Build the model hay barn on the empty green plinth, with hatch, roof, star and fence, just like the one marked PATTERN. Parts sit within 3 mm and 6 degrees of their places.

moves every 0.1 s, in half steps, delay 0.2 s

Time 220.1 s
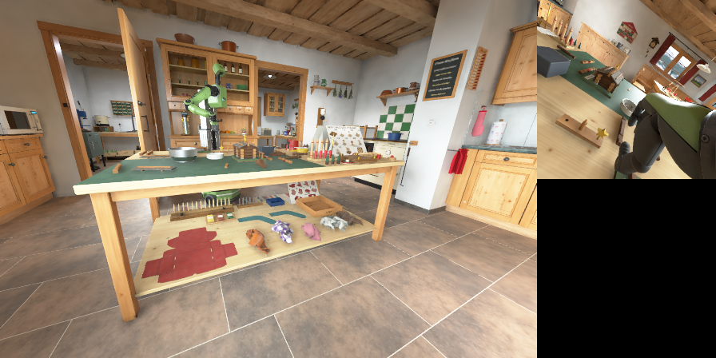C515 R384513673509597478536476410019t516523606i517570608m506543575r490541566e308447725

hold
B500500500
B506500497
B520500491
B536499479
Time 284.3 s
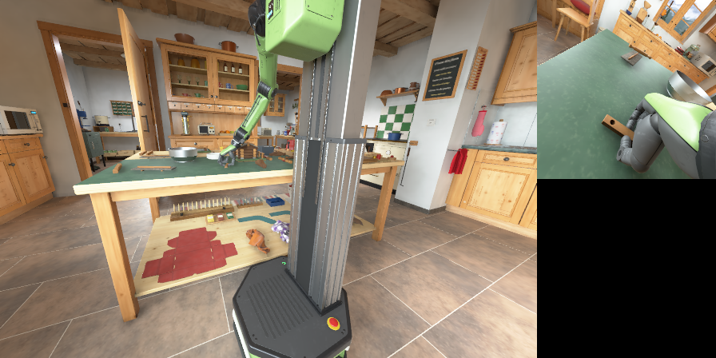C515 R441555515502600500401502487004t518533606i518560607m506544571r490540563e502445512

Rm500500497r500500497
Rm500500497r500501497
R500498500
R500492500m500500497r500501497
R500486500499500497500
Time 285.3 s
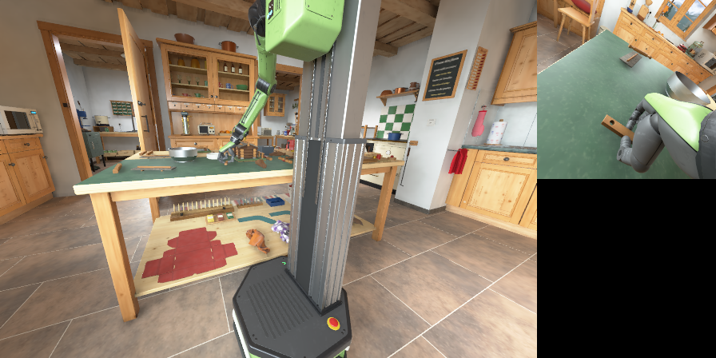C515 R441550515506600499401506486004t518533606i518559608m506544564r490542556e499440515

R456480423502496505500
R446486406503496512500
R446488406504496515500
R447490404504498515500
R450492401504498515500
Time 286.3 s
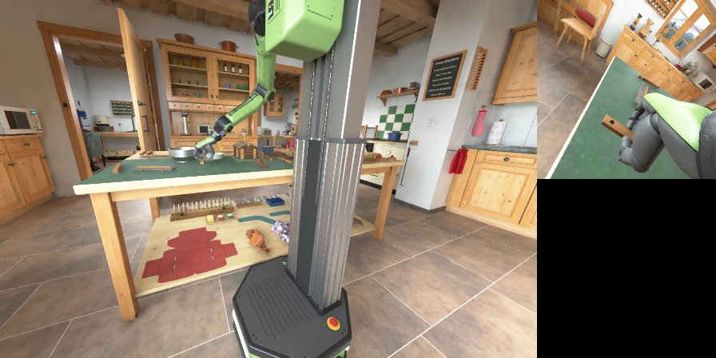C515 R419541471493600506402494483005t518533606i518559608m506545563r490542556e499454506

R490486390503496497500
R495482390502494495500
R499480390501492494500
R501476391499490493500
R503472392499488493500
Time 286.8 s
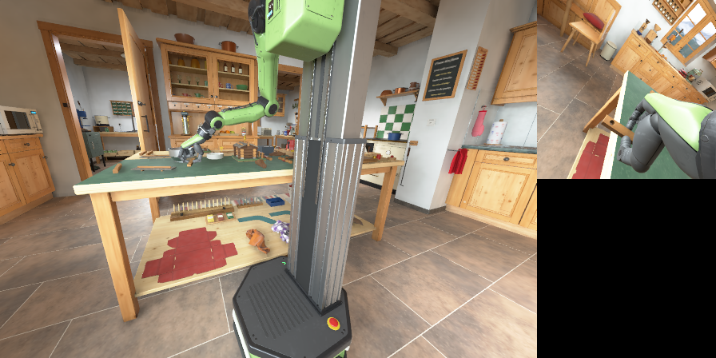C515 R417537445495599509402497480005t518533606i518559608m506545563r490542556e502469489

R504466394497486492500
R505462395497486492500
R506456398494484493500
R506452398494482493500
R509446401494482495500
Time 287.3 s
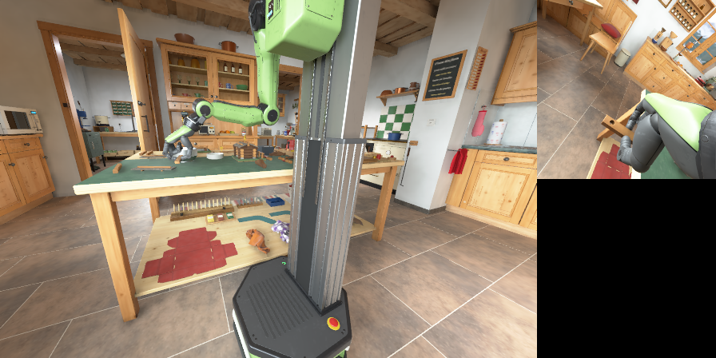C515 R418528415501600507406503467005t518533606i518559608m506545563r490542556e502482460

R509444406494480495500
R511448417494482495500
R510452430493484497500i502492495r500501500
R507464450495488498500
R506476468496490498500
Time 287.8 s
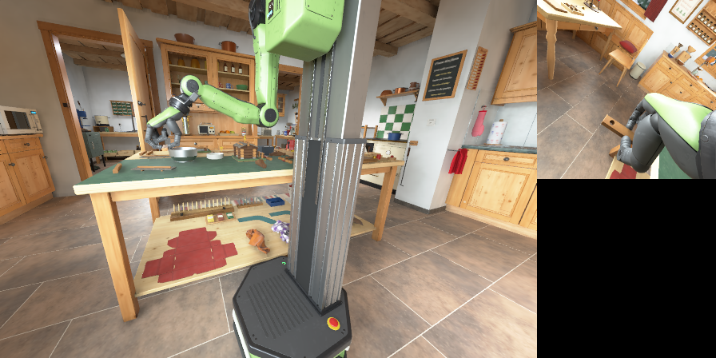C515 R420515394504600502412505454005t518533606i518559608m506545563r490543556e500485442

R505488485
R502496495
hold
hold
B500500499
B500500490
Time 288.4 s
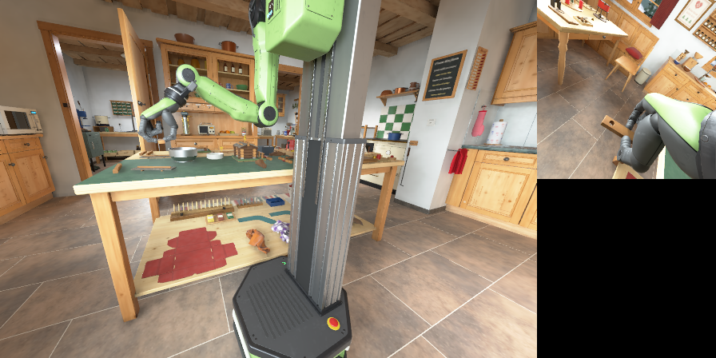C515 R421511388504600501414504449005t518533606i519559608m506545563r490543556e499485434

B500500473
R501500503500500500500 B500500454
R500500504 B500500442
B500500438
B500500442
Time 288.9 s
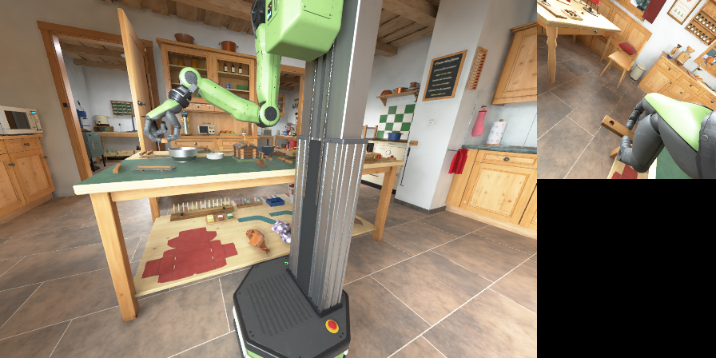C515 R419511399504600501410504457005t518533606i519559608m506545563r490543556e501485437

B500500452
B500500469
hold
R499500497 B497500499
B493500502
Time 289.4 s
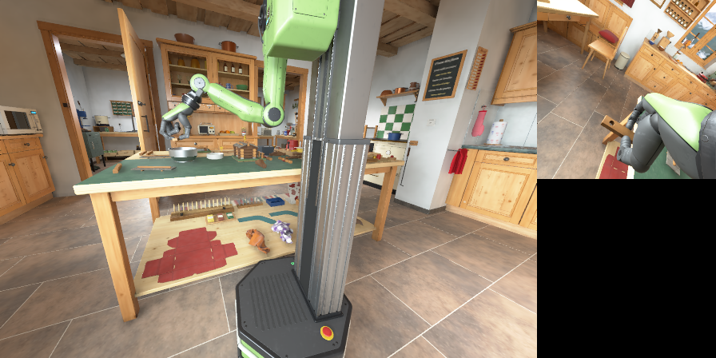C515 R419511419504600500404504472005t518533606i519559608m506545563r490543556e506485442

B488500502
B484500502
B479500502
B474500503
B470500503
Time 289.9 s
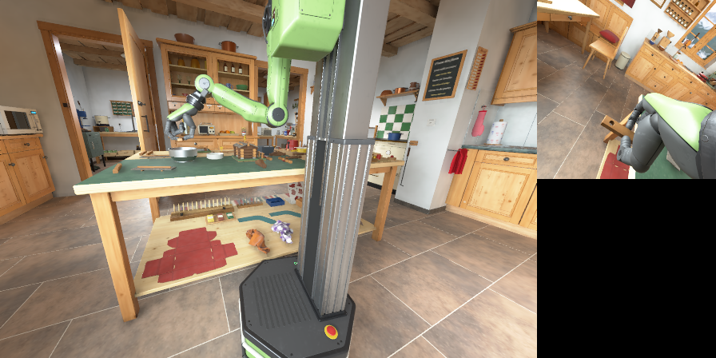C515 R425511419505600500404504472005t518533606i519559608m506545563r490543556e513485444

B466500503
B462500503
B458500504
B454500505
B450500505
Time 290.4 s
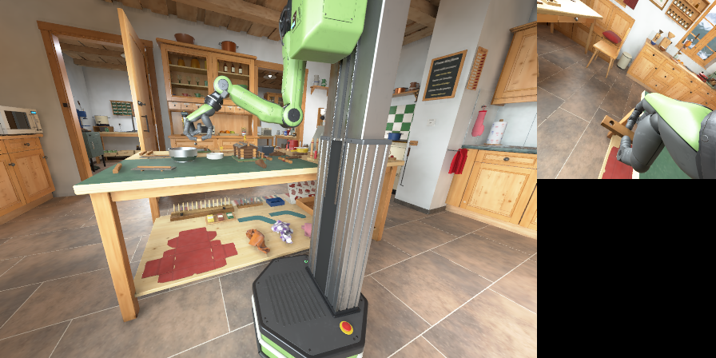C515 R443511422505600500404504471005t518533606i519559608m506545563r490543556e530485448

B446500505
B443500505
B440500505
B437500506
B435499506
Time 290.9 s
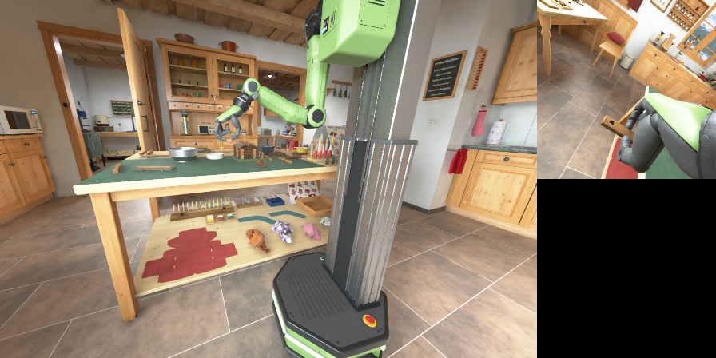C515 R467511427505600500405504469005t518533606i519559608m506545563r490543556e552485453

B432499507
B430500505
B427500504
B426499506
B425499508
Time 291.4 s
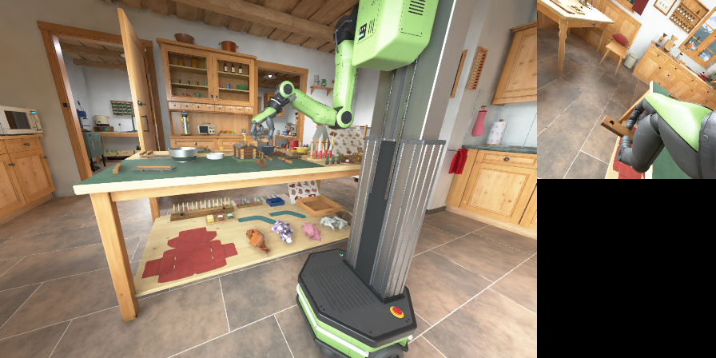C515 R505511434505600500406504467005t518533606i519559608m506545563r490543556e592485463

B423499506
B422500505
B422500506
B422499507
B421499508
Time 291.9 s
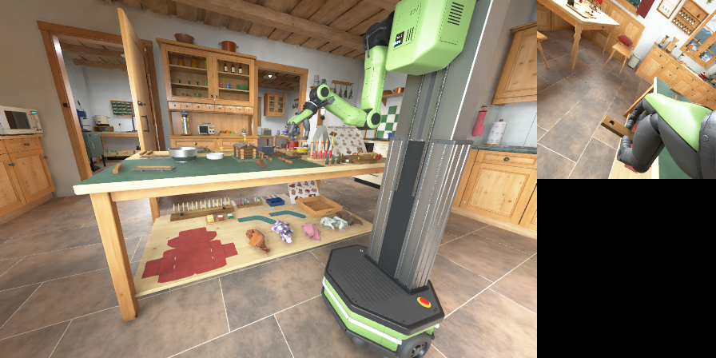C515 R540511442504600500406504465005t518533606i519559608m506545563r490543556e622485472

B422499506
B422500505
Rt501505498 B423500506
B424500507
B425499508
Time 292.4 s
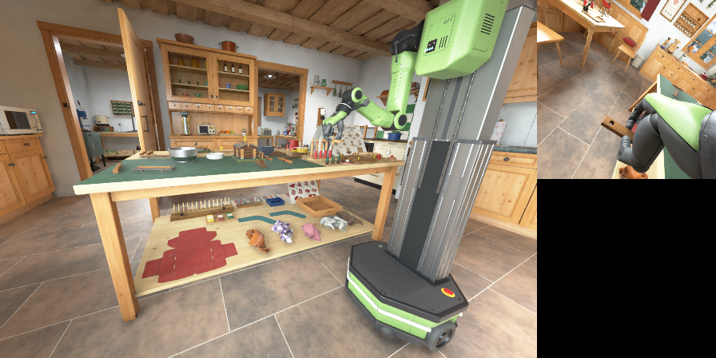C515 R583511453504600500407504463005t518533606i519559608m506545563r490543556e668485486

B426499507
B428500505
B431500504
B433500506
B435499507
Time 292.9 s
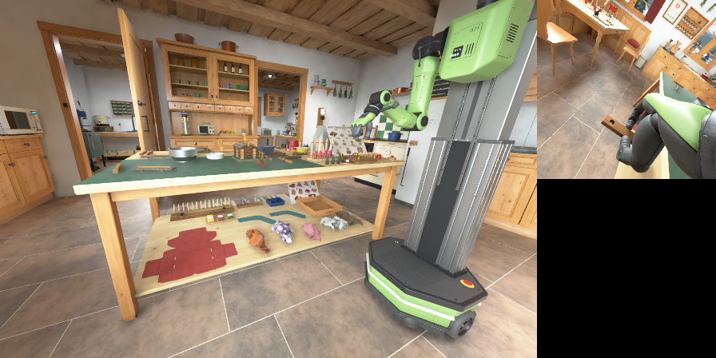C515 R616511462504600500408504461005t519533607i519559608m506545563r490543556e696485496

B438500506
B440500504
B444500504
B448500505
B451500505
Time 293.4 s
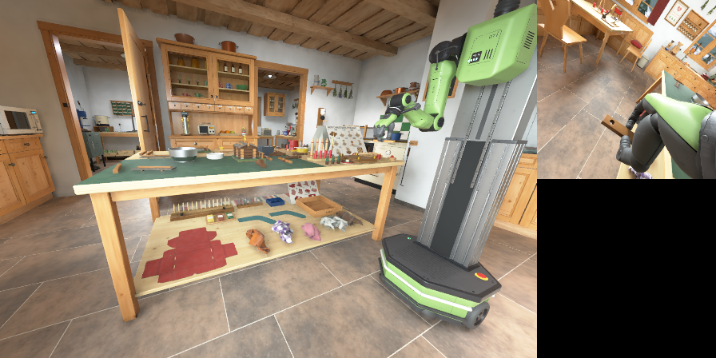C515 R647511472504600500409504459005t519533607i519559608m506545563r490543556e727485507

B454500505
B458500504
B463500503
B467500503
B471500503
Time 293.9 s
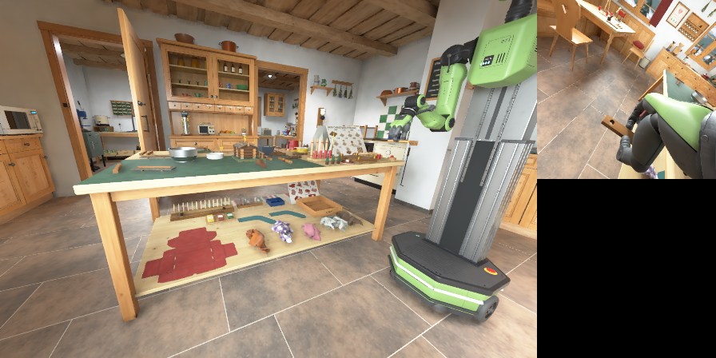C515 R669511479504600500410504458005t519533607i519559608m506545563r490543556e750485515

B475500503
B480500502
B485500501
B489500501
B494500500
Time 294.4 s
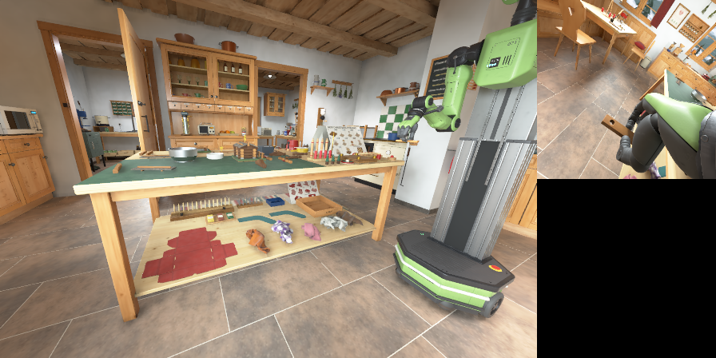C515 R682511483504600500410504457005t519533607i519559608m506545563r490543556e763485521

hold
hold
B500500500
B498500502
B494500505
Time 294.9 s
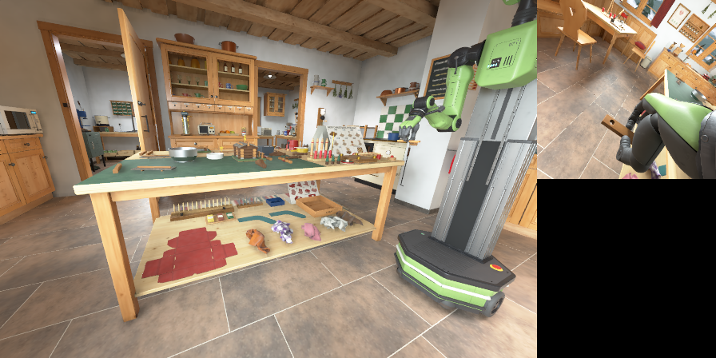C515 R684511483505600500410504457005t519533607i519559608m506545563r490543556e766485522

B489500509
B484500514
B478500519
B473499524
B469499528
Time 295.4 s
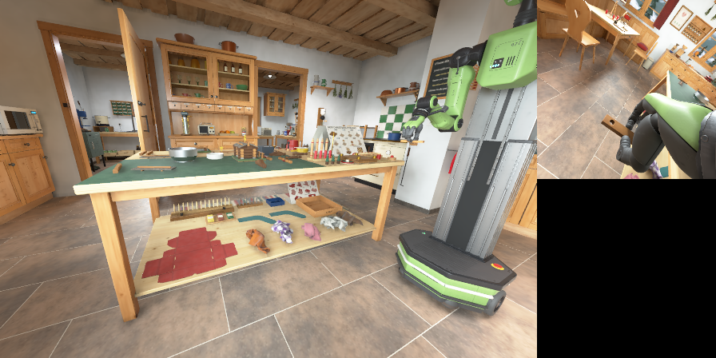C515 R690511482505600501412504453005t519533607i519559608m506545563r490543556e771485523

B465499530
B459499533
B455498538
R503498499 B451498542
B447498544
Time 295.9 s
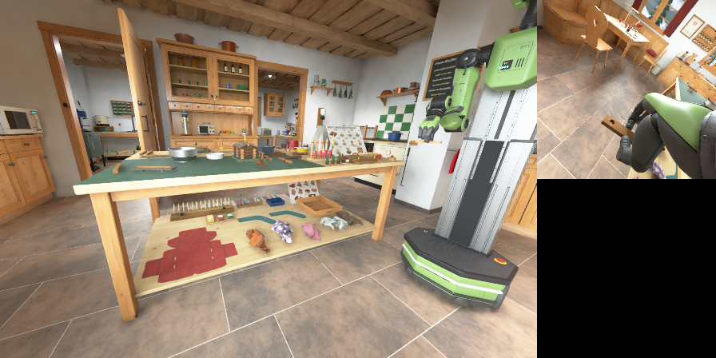C515 R710511477505600501418504443005t519533607i519559608m506545563r490543556e786485528

B443498547
B439497552
B437497554
B434496555
B431496557
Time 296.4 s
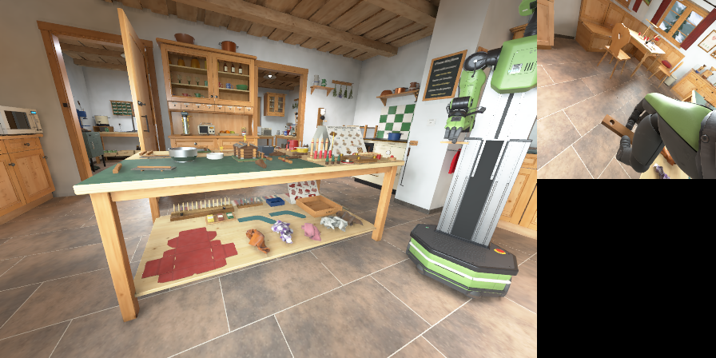C515 R738511475504600502428504431005t519533607i519559608m506545563r490543556e802485536

B429496559
B427496560
B426495563
B424495564
B423495564
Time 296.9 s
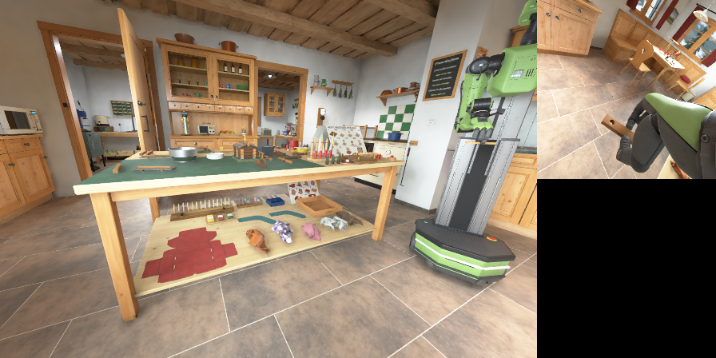C515 R780511481504600503447504416005t519533607i519559608m506545563r490543556e830485557

B423495563
B422495565
B422495564
B423495564
B424495564
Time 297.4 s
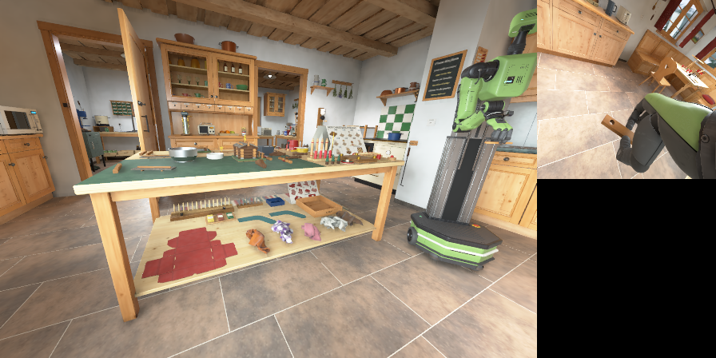C515 R816511495503600503466504406005t519533607i519559608m506545563r490543556e846485577

B424495563
B426495561
B428496559
B430496557
B432496556
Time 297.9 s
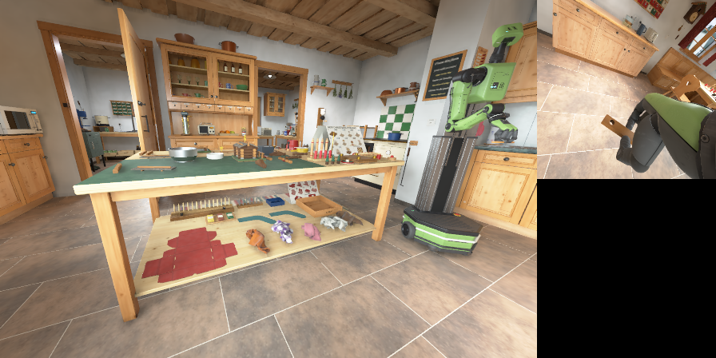C515 R853511521502600504491504400005t519533607i519559608m506545563r490543556e862485611

B435496555
B439496551
B442496548
B446497544
B449497540
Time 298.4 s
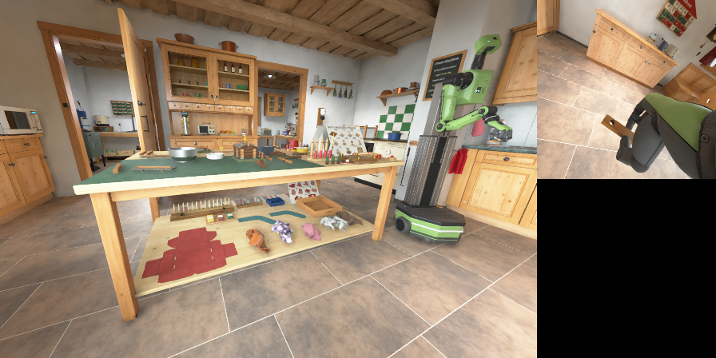C515 R877511547501600504511504401005t519533607i519559608m506545563r490543556e868485637

B453498536
B457498532
B462498528
B466499525
R499502497 B471499520
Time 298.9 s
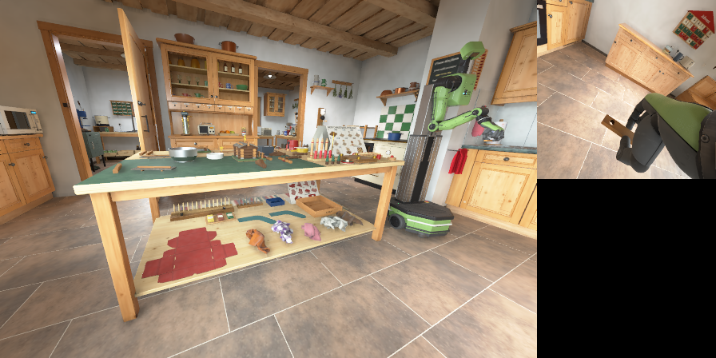C515 R890511568501600504526504403005t519533607i519559608m506545563r490543556e868485656

B476499516
B481499512
B486500508
B491500505
hold
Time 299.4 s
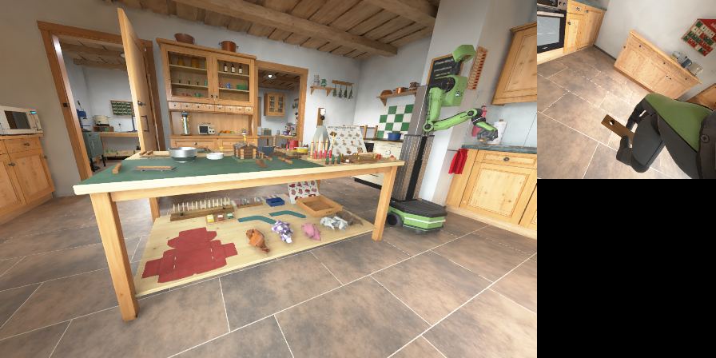C515 R895511580500600504531504405005t519533607i519559608m506545563r490543556e867485666

Rt499505498i501492495
hold
R500500500
hold
hold
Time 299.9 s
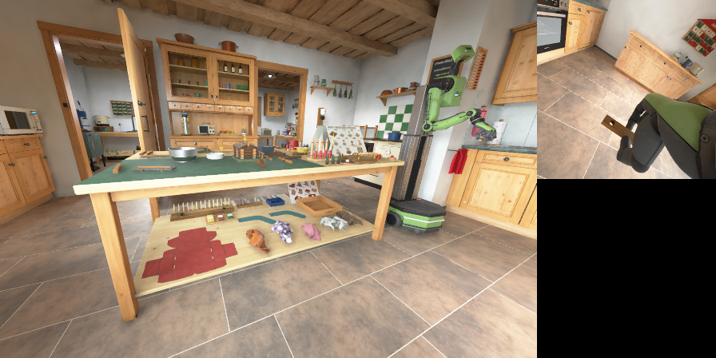C515 R894511580500600505532504405005t518532607i518559608m506545563r490543556e867485667

hold
hold
B499500500
B495500501
B489500502
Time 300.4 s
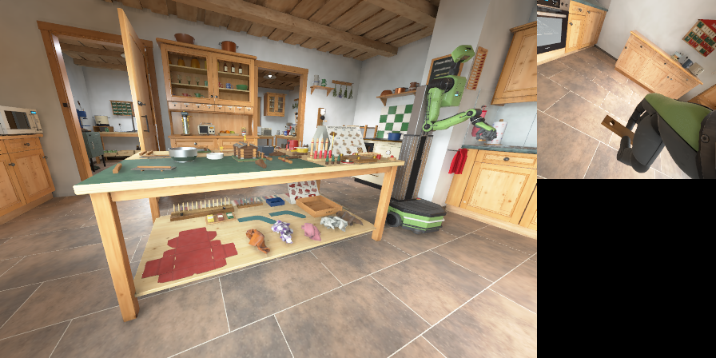C515 R895511580500600504532504405005t518532607i518559608m506545563r490543556e867485667

B483500503
B477500503
B471500504
B465500506
B460500508
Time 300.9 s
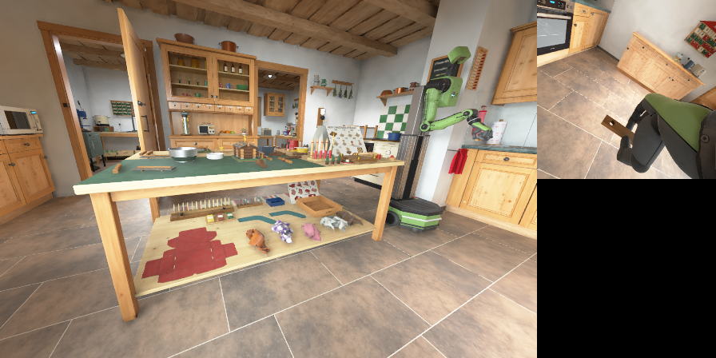C515 R895511588500600505534504406005t518532607i518559608m506545563r490543556e866485673

B455500510
B450500512
B445500514
B441500515
B438499517
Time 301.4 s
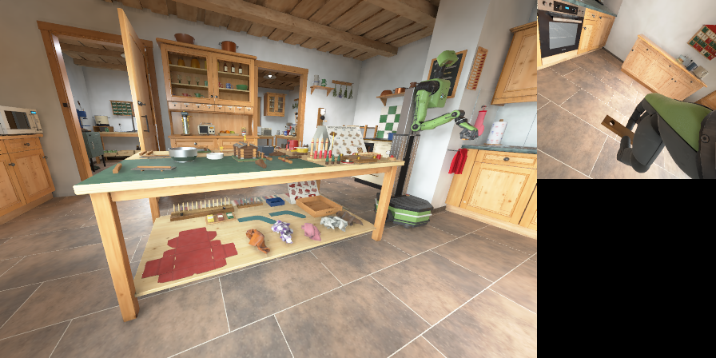C515 R892511613500600505538504407005t518532607i518559608m506545563r490543556e859485698

B434499519
B431499518
B428499518
B427499520
B425499520
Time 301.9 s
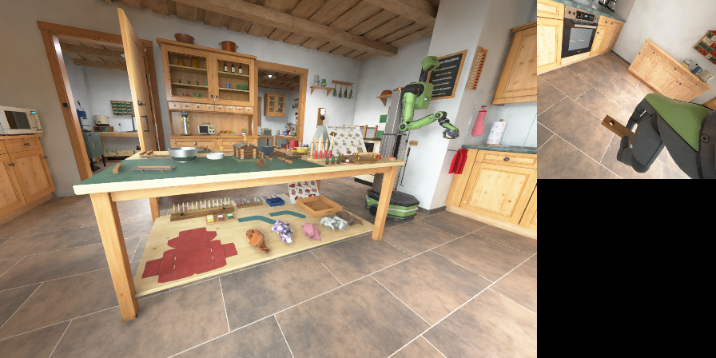C515 R888511642500600505543504410005t518532607i518559608m506545563r490543556e851485722

B424499520
B423499521
B423499522
B424498521
B425498521
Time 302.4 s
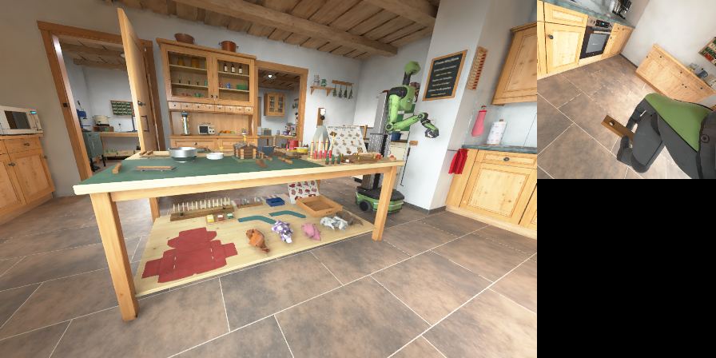C515 R880511680499600504549504413005t518532607i518559608m506545563r490543556e837485756

B426499519
B428499517
B431499518
B434499519
B437499517
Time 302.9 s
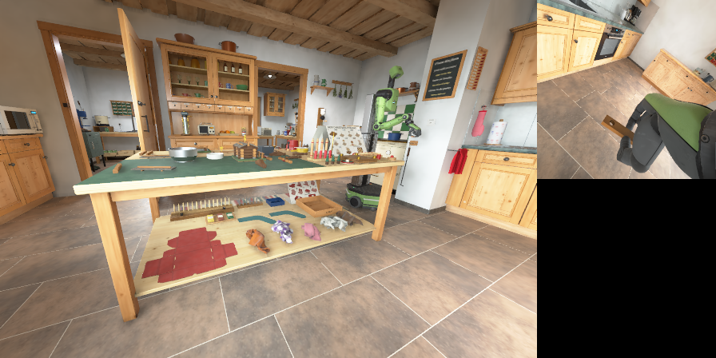C515 R868511719499600504556504417005t518532607i518559608m506545563r490543556e818485795

B441499516
B445499514
B449499513
B454499512
B460499511
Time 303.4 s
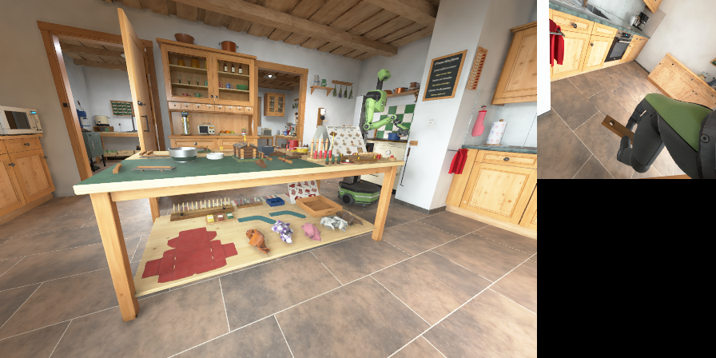C515 R858511746499600504561504421005t518532607i518559608m506545563r490543556e804485819

B465499508
B470500506
B476500505
B483500505
B489500504
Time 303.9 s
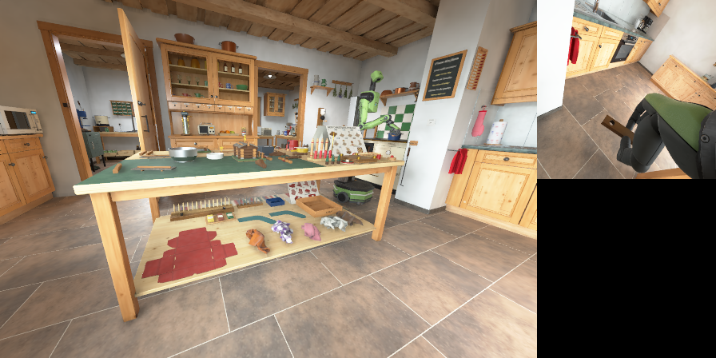C515 R851511762499600504563504423005t518532607i518559608m506545563r490543556e795485833

hold
hold
hold
hold
hold
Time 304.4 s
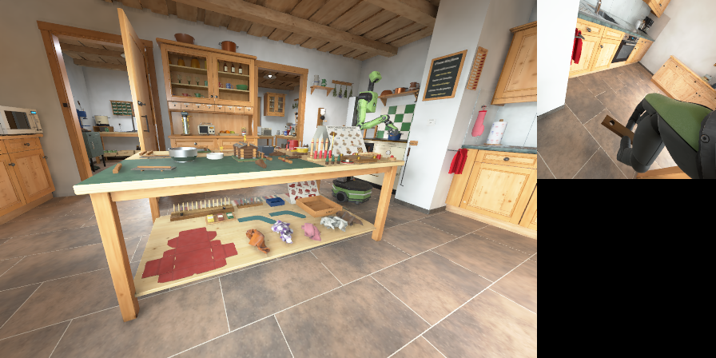C515 R851511764499600504564504423005t518532607i518559608m506545563r490543556e794485835

hold
hold
hold
hold
B496500503
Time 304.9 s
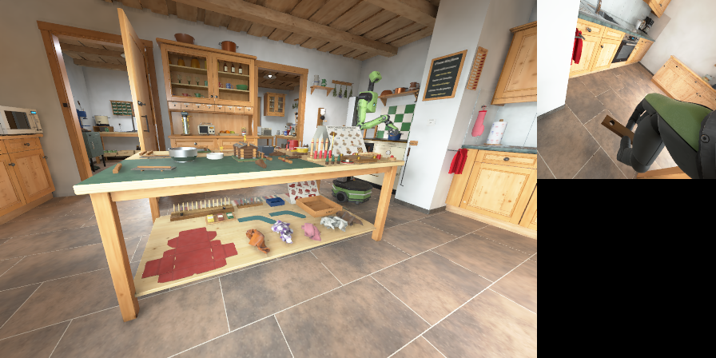C515 R851511764499600504564504423005t518532607i518559608m506545563r490543556e794485835

B491500507
B485500511
B481500515
B475500519
B470499523
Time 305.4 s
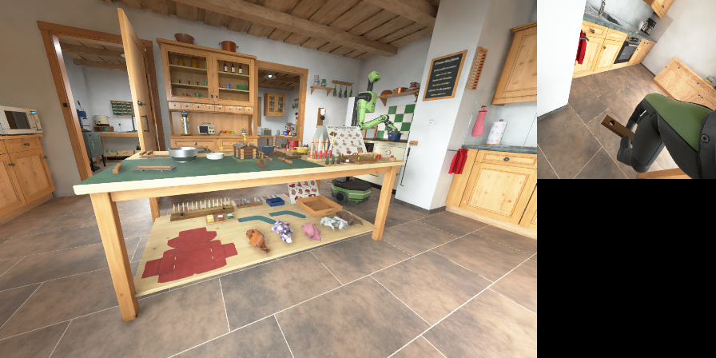C515 R851511769498600504566504425005t518532607i518559608m506545563r490543556e793485837

B465499527
B461499530
B456499533
B451498538
B447498542
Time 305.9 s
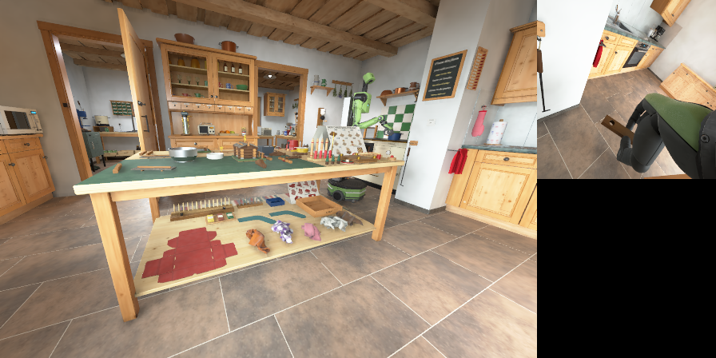C515 R850511786498600504572504431005t518532607i518559608m506545563r490543556e786485848

R501498503 B444498544
B440498547
B437497550
B434497553
B430497553
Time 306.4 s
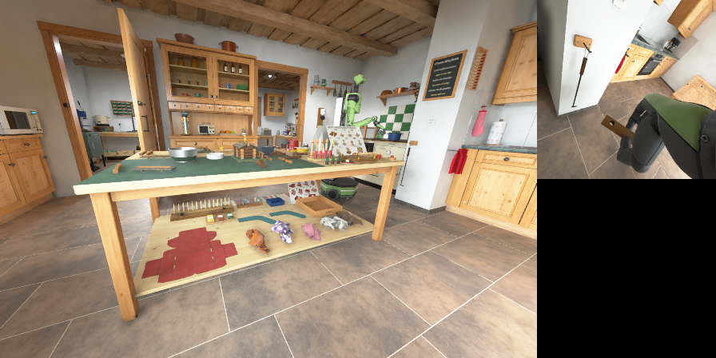C515 R844511819497600504584504446005t518532607i518559608m506545563r490543556e768485870

B428496554
B426496557
B425496558
B424495559
B424495561
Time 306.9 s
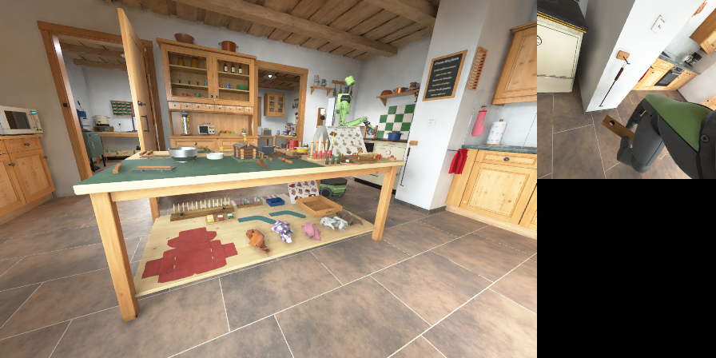C515 R831511851496600504592505462005t518532607i518559608m506545563r490543556e748485887

B423495560
B423495559
B423495559
R494502495 B424495558
B424496558
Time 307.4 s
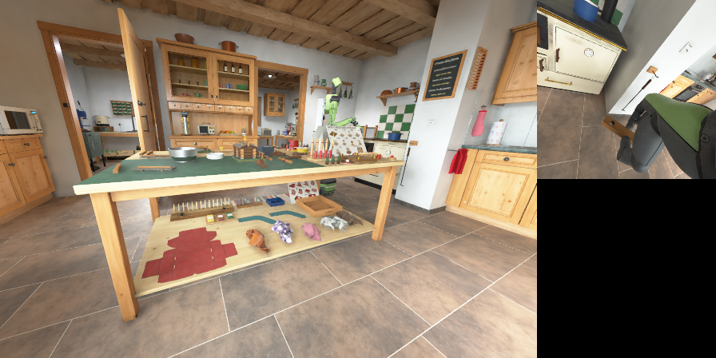C515 R808511887496600502599504483005t518532607i518559608m506545563r490543556e718485902

B426496557
B428496557
B430496556
B432496552
B433497548
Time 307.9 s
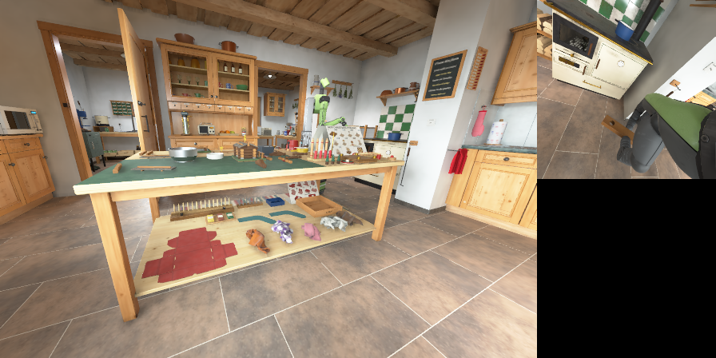C515 R779510915496600501600504505005t518532607i518559608m506545563r490543556e688485910

B438497548
R520514432 B442497545
B446497542
B449498538
B454498535
